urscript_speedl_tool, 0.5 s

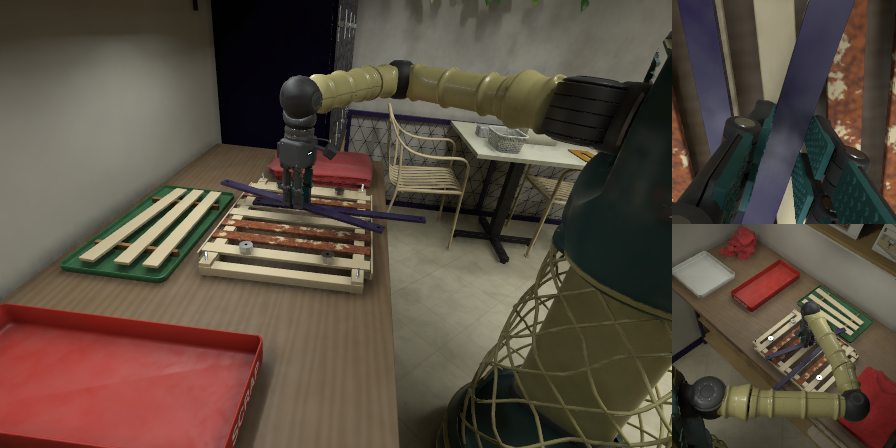R -64 369 775, -1 100 1, -44 0 -90, 25. Base. Camera 457, 4 49 87, 100 -8 0

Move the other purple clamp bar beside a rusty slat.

speedl(in_tool([0.070, -0.025, 0.018, -0.01, 0.01, -0.65]), a=5)
rq_move(219)
set_base([0.000, 0.000, 0.000])
